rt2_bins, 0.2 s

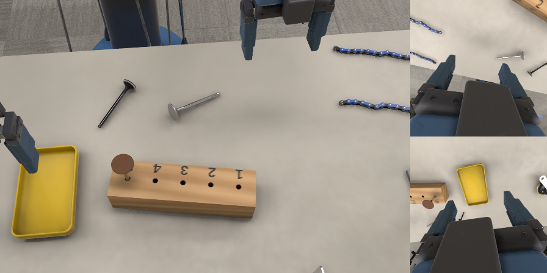R 631 -115 172, 0 0 -100, 0 -100 0, 94. L 474 277 177, 3 3 -100, 7 -100 -3, 87. Camera 889 123 636, -50 6 -86, 10 100 1

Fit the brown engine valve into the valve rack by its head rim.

0 153 104 128 128 128 128 0 147 108 128 138 122 152 40
